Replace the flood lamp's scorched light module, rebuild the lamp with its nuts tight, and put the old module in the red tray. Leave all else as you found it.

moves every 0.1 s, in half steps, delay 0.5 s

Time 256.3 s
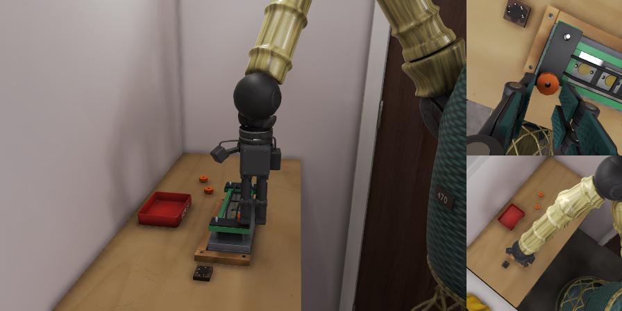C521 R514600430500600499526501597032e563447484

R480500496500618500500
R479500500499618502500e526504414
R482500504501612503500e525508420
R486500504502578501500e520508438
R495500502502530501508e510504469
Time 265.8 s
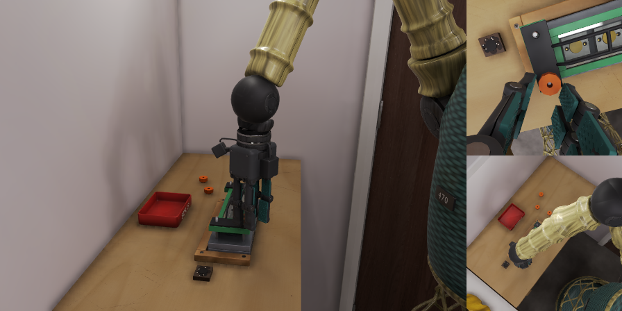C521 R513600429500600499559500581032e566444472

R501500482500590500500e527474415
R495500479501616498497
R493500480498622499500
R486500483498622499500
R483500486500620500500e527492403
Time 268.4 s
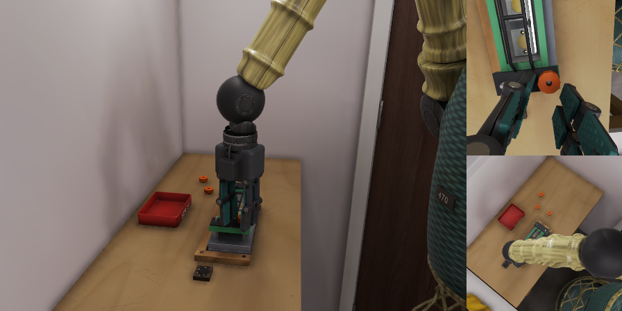C521 R506601427501600500584499446034e574445441

R496484562500476500500
R497496587500464500503e486490585
R496504600500458500500e482492601
R497506607502456501500e483496604
R497504607502454501500
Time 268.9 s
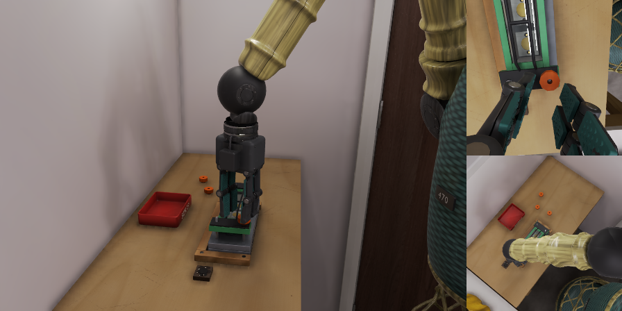C521 R506595429500600500586500448034e578442444

R498504610503454499500
R498506610503454499500
R496506609502456501503e502510606
R495508606502456501500e503514608
R497514607502456501500e503520604
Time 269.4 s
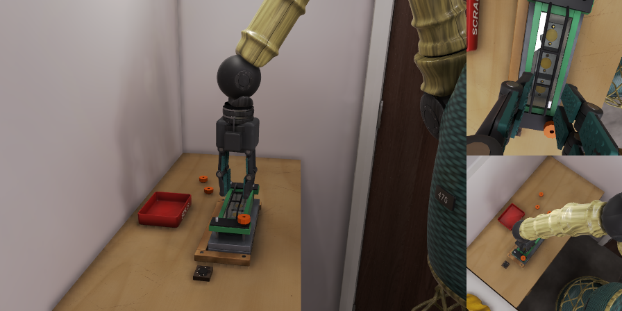C521 R505594454500600499598500482037e575439473

R496528605502456501500e494526596
R495544597503458499500e483534586
R496558588503462499500e472540573
R497566578502468501500e469542563
R498554558502476501500e473534547
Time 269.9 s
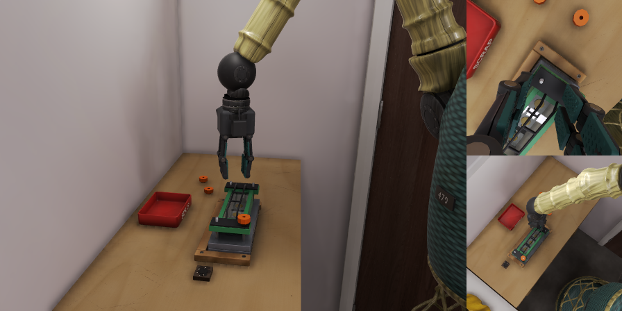C521 R505596483500600499597500525040e576443503

R499536540502484501500e482524529
R498518521502490501500e489512512
R499506506e496504500
R501500498502500501500e498498495
Re500498496
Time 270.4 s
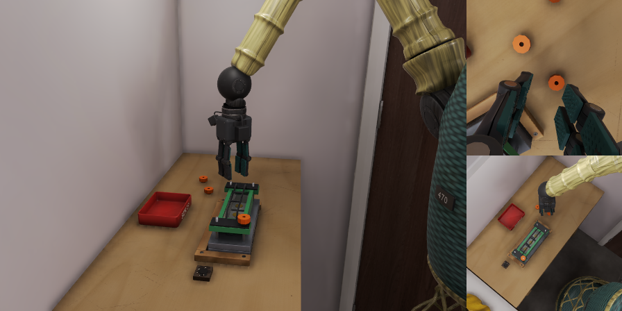C521 R505610507500600498583501556040e570453524

hold
R500500500
R502508501500516500500
R504518502500532500500
R504524500500530500500
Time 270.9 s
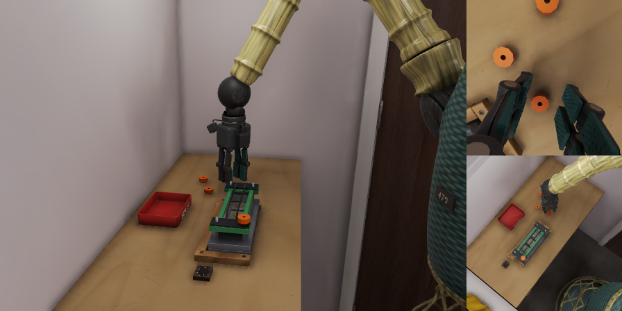C521 R505614511500600499579501561040e569455526

R503524499500518500500
R502516501
R500506500500502500479
R500500500
hold
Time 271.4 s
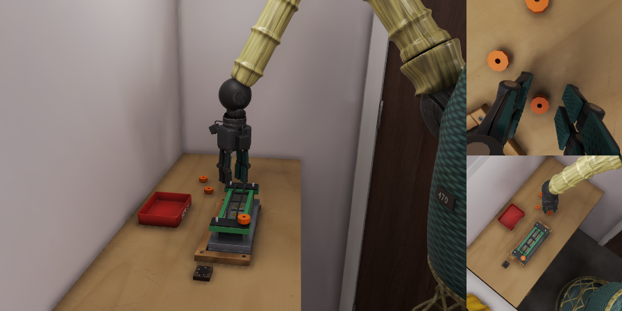C521 R505616512500600499586501552040e566455523

hold
hold
hold
R499488497500498500494
R500474496500496500500
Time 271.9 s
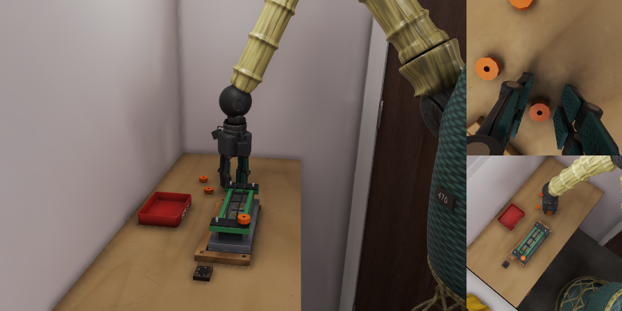C521 R505619512500600499590500544028e563456520

R498460487500488500500e529484509
R493452476500476500500e534484513
R486446458502458501500e534488516
R483444443502442501500
R480442435500430500500
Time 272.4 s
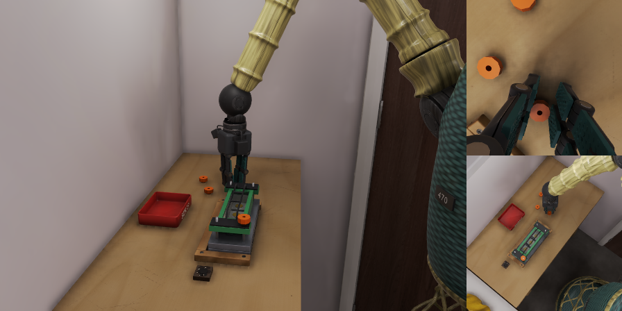C521 R505617511500600499589500545024e565455521

R478440431500426500500
R479448434500430500500e511512535
R482458436500434500500e499518536
R482476440498438499500
R484494446498444499500
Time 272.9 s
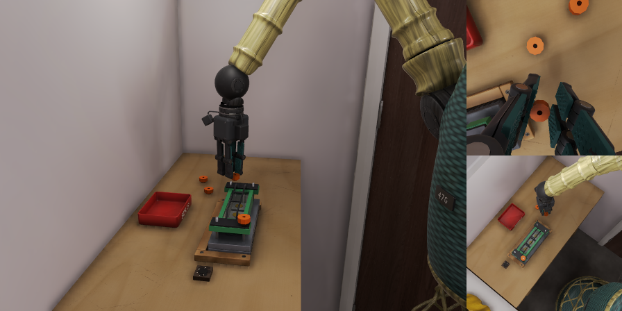C521 R501602499499600500561500579024e574452525

R486504458500456500500
R491506470500470500500
R497504485
R500502496499496502500
hold
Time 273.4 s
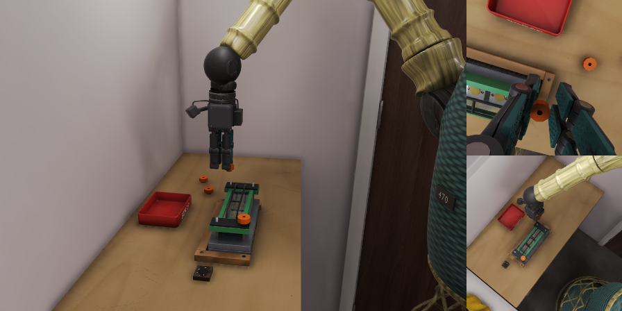C521 R496594483500600500505500600024e572456531

hold
hold
R503502499
R507504499
R510506498
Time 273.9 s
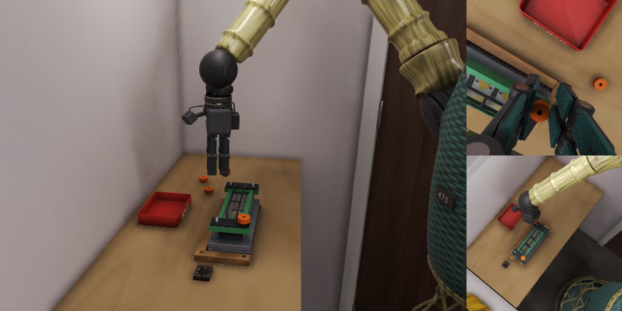C521 R495595479499600500491500600024e569457531

R510506498
R510506498
R510506498
R509508500e499506506
R505508498e496506507
R503510499e493504501
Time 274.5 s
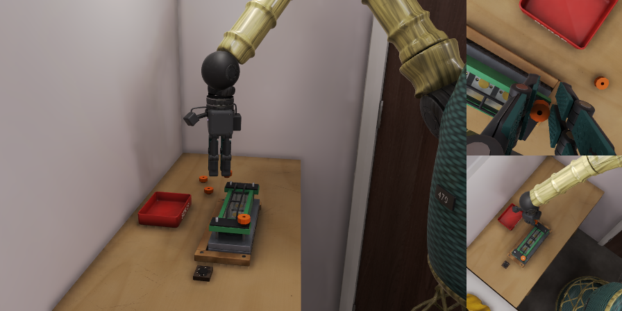C521 R496595479499600499491500600024e569457531

R501510498e493504496
R501510498e493504496
R500510500e493504496
Re495502497
R500498500
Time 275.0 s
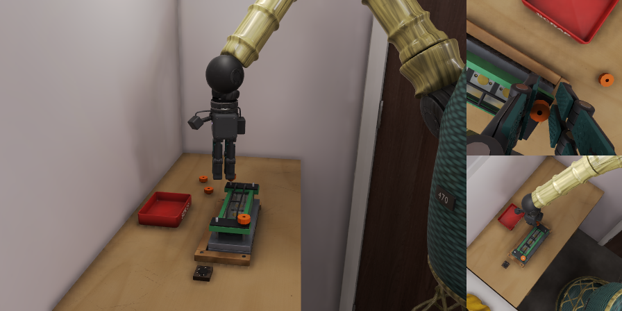C521 R498598479499600500491500600024e569458531

hold
hold
hold
hold
hold
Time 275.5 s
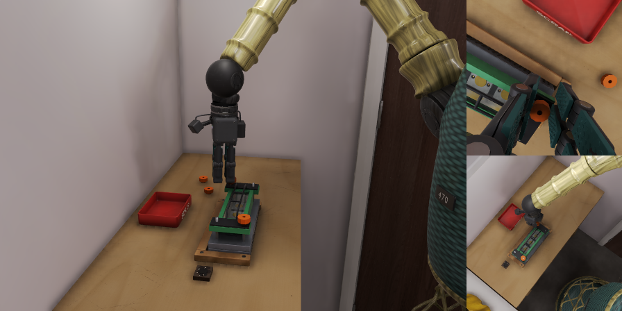C521 R498600479500600500491500600024e568458531

R501500507498550499509
R503502515498598499500e508462434
R507500517500616500500e510456414
R511500517501620498500e508454400
R515500515501620498500e507458395
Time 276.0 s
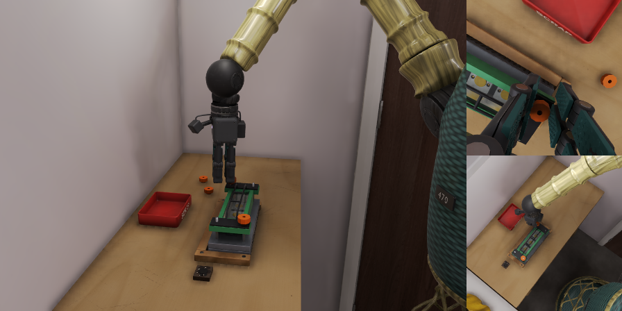C521 R498599479500600500491500600024e568458531

R517500511501618498500e507464395
R520500506501620498500e507470390
R521500502502618496500e504476391
R522500498502618496500e504482391
R521500495502612496500e503488397
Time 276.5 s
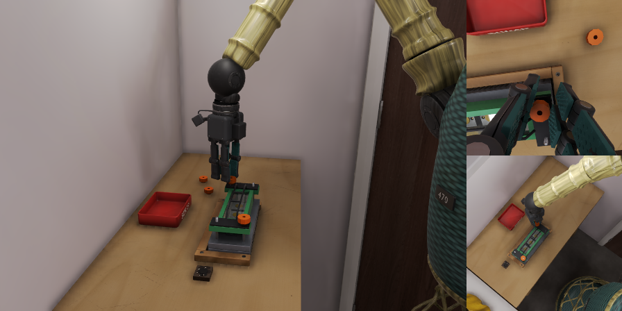C521 R500600483500600498573502568024e570447510

R514500496501578498500
R506500497501532498510
R496500503501466498508
R487500507500410500500
R481500506500384500500e494514604
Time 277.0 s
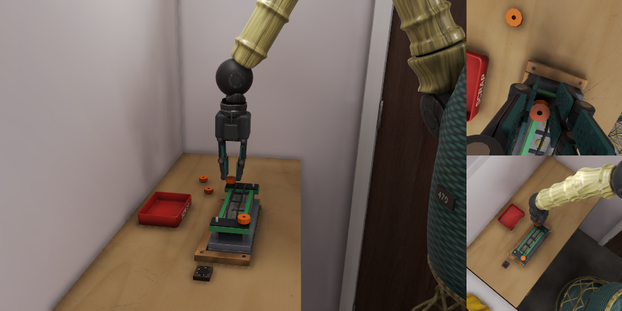C521 R505600484499600499594500465024e572441483

R478500502500380500500e492520607
R480500496502380501500e493524603
R481500490502380501500e492530600
R484498487500382500500e491536597
R488500484500382500500e492540596
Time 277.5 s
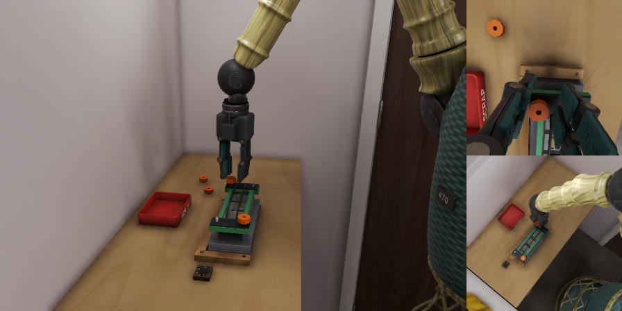C521 R504600484500600499598500482032e571443492

R492500482499382502500e491544593
R494500481502390501500e490546583
R499498486502422501500e492534557
R501500494500470500491e497514523
R503500504498534499500
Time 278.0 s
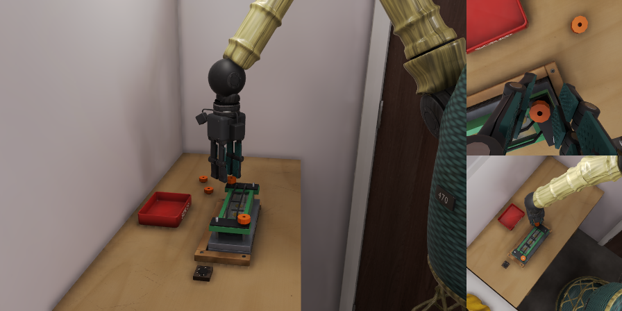C521 R499600483500600500568500574032e570449513

R504500514498590499500
R507500517500616500497e512452411
R512500516500620500500e510454405
R516500513501622498500e509458398
R517500511501622498500e508464396
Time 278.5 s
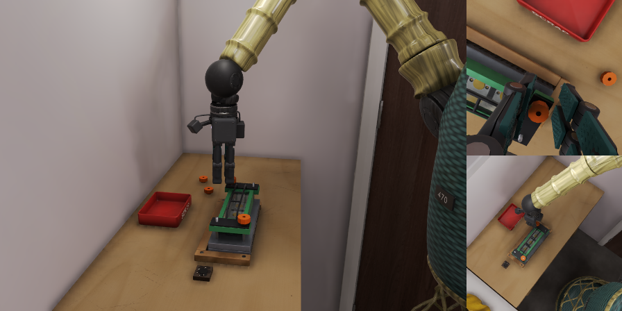C521 R498600480500600499498501600025e568457529

R520500506501620498500e509468394
R521500502501620498500e506474392
R522500498501618498500e504480391
R521500495501612498500e503486397
R514498496501578498500e502494428
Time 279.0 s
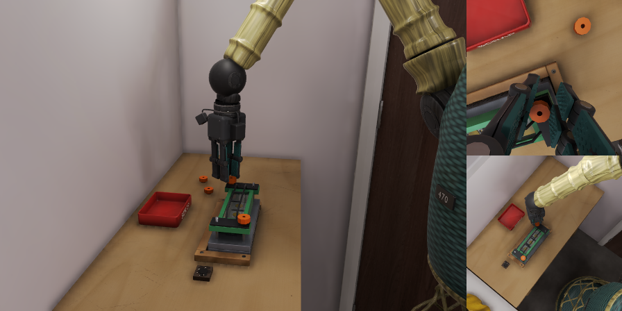C521 R500600484500600499580501560024e570448510

R506498497501532498508
R496498503501466498500
R487498507501408498500
R481500506500384500500e494514601
R478502502500382500500e492520604
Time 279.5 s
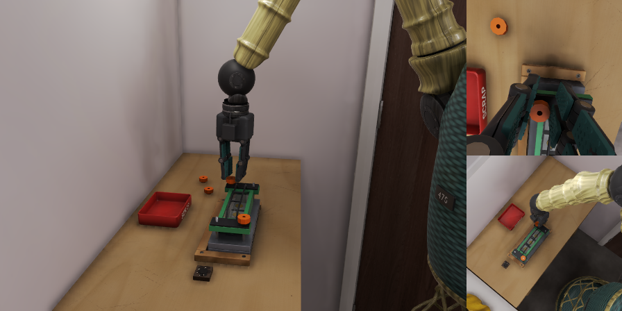C521 R505600484499600499586500449024e572441481

R480500494502380501500e491526602
R481498490502380501500e492532600
R484498487502382501500e491536597
R488500484500384500500
R492500482500382500500
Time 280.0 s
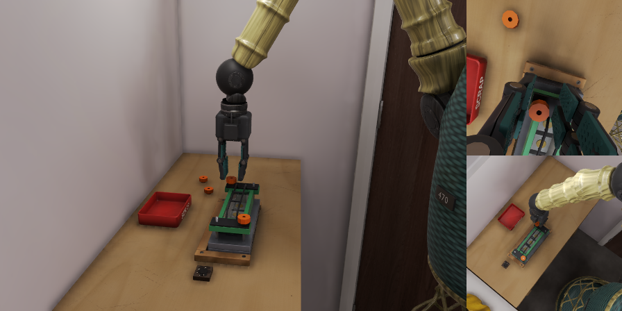C521 R503600485500600499600500493032e571443492

R494500481500388500500e490548583
R497500485499422502500e493536560
R500500496499470502491e497516526
R502500505500534500500
R505498512500590500500e509462437
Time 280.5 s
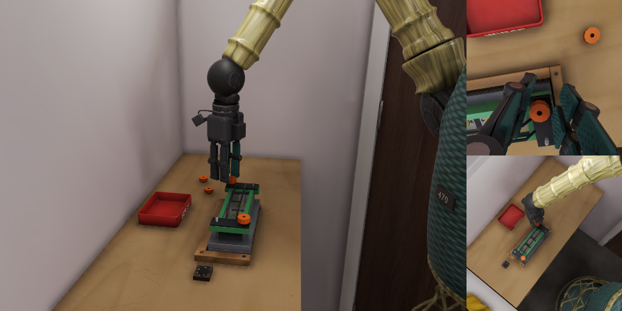C521 R499600482500600500540500592032e568454523

R508498515500616500497
R512500516498620499500
R516500513499622497500e510458401
R518498509501622498500e509464398
R520498506501620498500
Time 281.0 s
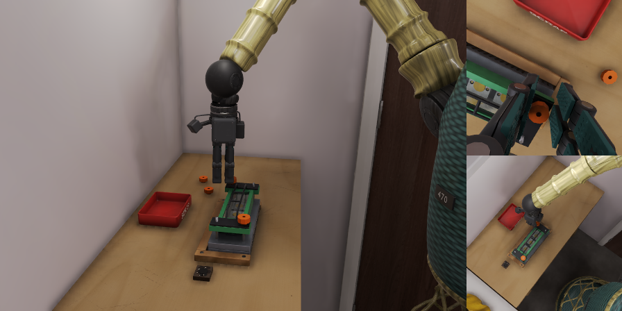C521 R498600480500600499506501600025e568457529

R520498501501620498500
R520498497501618498500e505480394
R519498494501612498500
R514498494501578498500
R506498497501540498500
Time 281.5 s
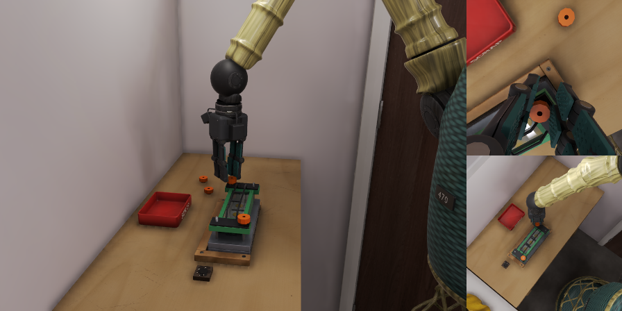C521 R502600485499600499596501529024e571444500

R503498499
R502498501500502500500
R502498501500500500500
hold
R500498500500492500508
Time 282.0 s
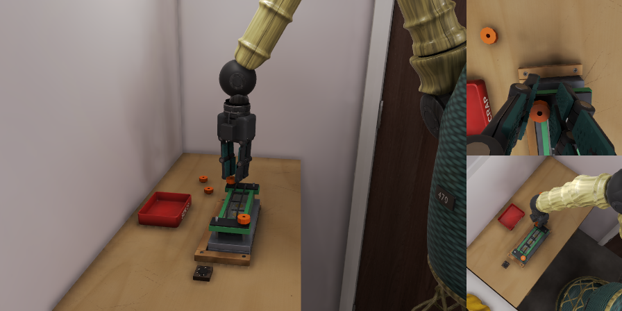C521 R506600484499600500582500442024e571441479

R494498503500450500500
R487500507500406500500e496510588
R480502507500384500500e493516605
R478500502500380500500e493522605
R480498494502382501500e493526598
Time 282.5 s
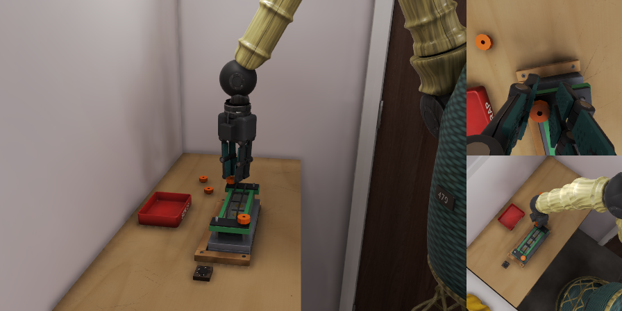C521 R506600484500600500581500441029e572441479

R482498488502382501500e493530598
R484500487502380501500e491538597
R487500486500382500500e490542595
R492500482500382500500e489546592
R495500479500390500500e490546583
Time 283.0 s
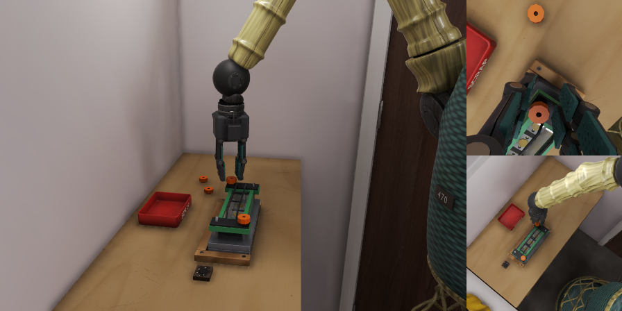C521 R501600484500600499593500537032e571445504

R497500485500422500500e492534557
R498500495500468500491e497514523
R502498505500534500500
R505498512500590500500e511460438
R509498516500616500497e512452418
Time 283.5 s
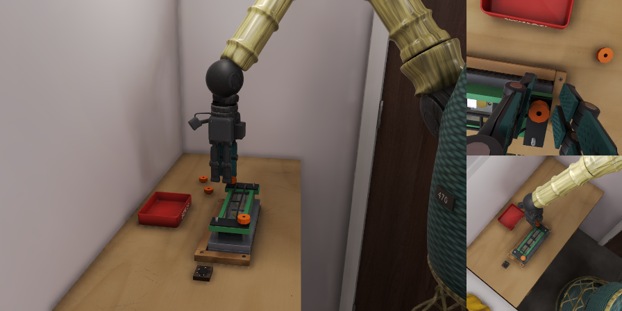C521 R498600481500600500519500598032e569454524

R512498516500622500500e512452406
R515498515500622500500e511456399
R517498511501620498500e509462398
R520498506501620498500e508468396
R521498502501620498500
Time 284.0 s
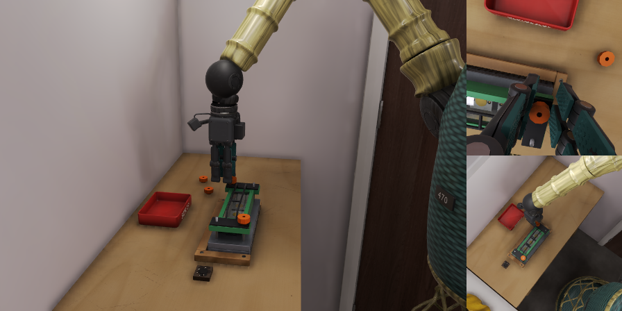C521 R499600482500600499546501589024e569453521

R522498498501620498500
R519498494501612498500
R513498493501576498500e501494435
R506498497501530498508e501498478
R495498504501466498500
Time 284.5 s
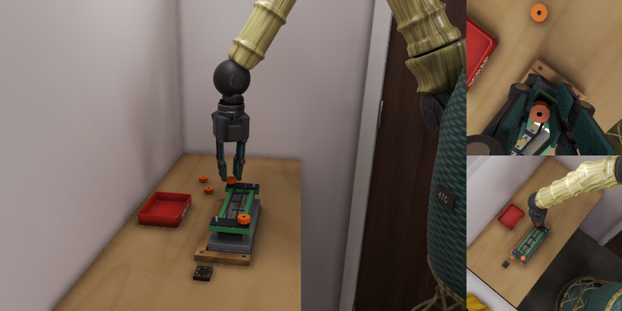C521 R503600485499600499600501508024e571444501

R486498506500410500500
R479500505500384500500e495516602
R478500502500380500500e493522605
R480500494500380500500e493526603
R483498489502382501500e492532600
